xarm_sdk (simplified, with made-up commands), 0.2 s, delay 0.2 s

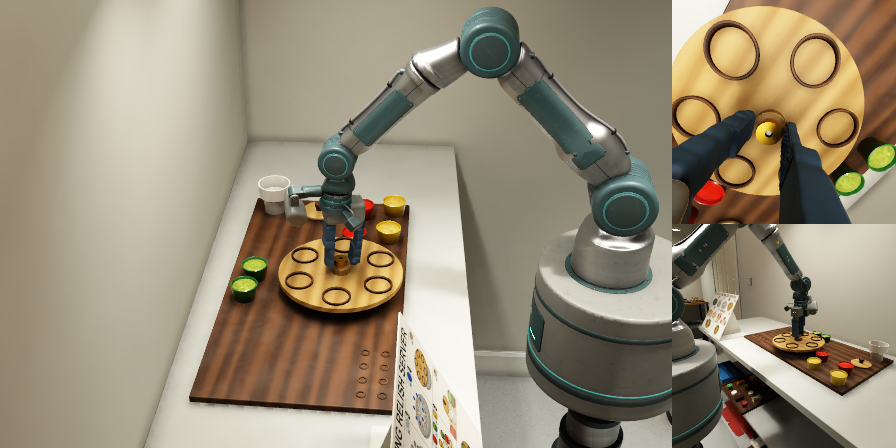R 604 -17 951, 5 2 -100, 94 34 6, 37. Base. Camera 414 1546 2026, 10 -84 -53, -99 -11 0
arm.set_servo_cartesian([603.7, -17.4, 950.7, 176.7, -0.2, 110.0])
arm.set_gripper_position(347)
base.move(0.0, 0.0, 0.0)

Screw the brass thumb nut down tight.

arm.set_servo_cartesian([599.9, -15.5, 951.3, 176.3, -0.1, 119.5])
base.move(0.1, -0.2, 0.0)
